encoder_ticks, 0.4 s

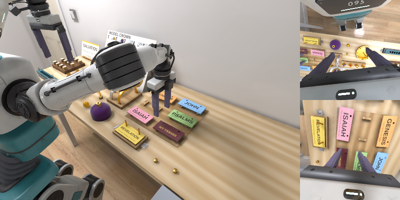R joints -12 117 -2 101 116 -73 115, 379 -487 75, -2 1 -100, 96 -28 -3, 66. L joints 133 6 -85 88 -47 98 -92, 303 -41 297, 0 0 -100, 0 100 0, 128. Torso joints 304. Base. Camera -169 -718 580, 71 37 -60, 42 -90 -6
1916,3385,2023,3193,3366,1218,3355,66,3564,2116,1075,3055,1514,3167,997,128,304,0,0,2048

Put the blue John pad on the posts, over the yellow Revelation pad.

1581,3465,2226,2856,3479,1205,3179,66,3563,2117,1075,3054,1514,3167,997,128,304,0,0,2048
